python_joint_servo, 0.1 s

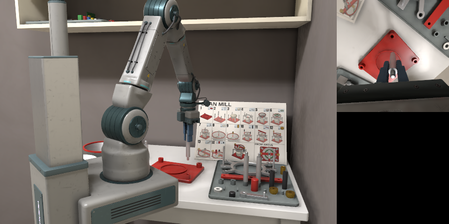R joints -11 21 14 122 -9 38 40, 439 158 151, 0 -1 -100, -16 -99 1, 17. Torso joints 488. Base. Camera -402 -861 495, 58 80 -17, 81 -59 0
arm.servo_j([-0.184, 0.368, 0.248, 2.135, -0.156, 0.655, 0.699])
arm.gripper.move(0.017)
torso.move(0.488)
base.move(0.000, 0.000, 0.000)

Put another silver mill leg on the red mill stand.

arm.servo_j([-0.300, 0.390, 0.264, 2.093, -0.148, 0.679, 0.829])
arm.gripper.move(0.000)
